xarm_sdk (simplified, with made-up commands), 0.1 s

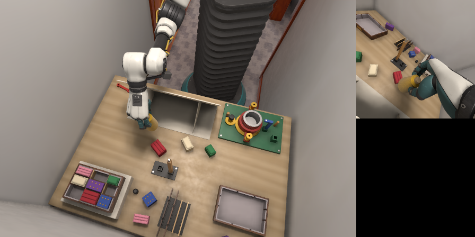R 579 -519 222, -3 9 -100, 96 -26 -5, 33, tips 15 22 124, 24 70 125, 6 70 125, -10 43 56, -22 42 51. Base. Camera 951 -460 953, -43 7 -90, 16 99 -1
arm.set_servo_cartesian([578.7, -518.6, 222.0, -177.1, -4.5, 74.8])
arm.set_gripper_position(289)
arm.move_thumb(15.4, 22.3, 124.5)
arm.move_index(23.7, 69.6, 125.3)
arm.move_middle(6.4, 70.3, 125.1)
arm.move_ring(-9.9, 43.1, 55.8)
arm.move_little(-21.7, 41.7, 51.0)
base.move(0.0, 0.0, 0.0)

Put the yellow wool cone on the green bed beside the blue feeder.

arm.set_servo_cartesian([579.5, -517.6, 221.9, -176.5, -4.5, 74.7])
arm.set_gripper_position(161)
arm.move_thumb(16.4, 39.3, 120.5)
arm.move_index(22.6, 61.7, 123.6)
arm.move_middle(6.3, 62.4, 122.4)
arm.move_ring(-10.0, 43.4, 55.6)
arm.move_little(-21.4, 41.7, 51.0)
base.move(0.7, 0.0, 3.7)
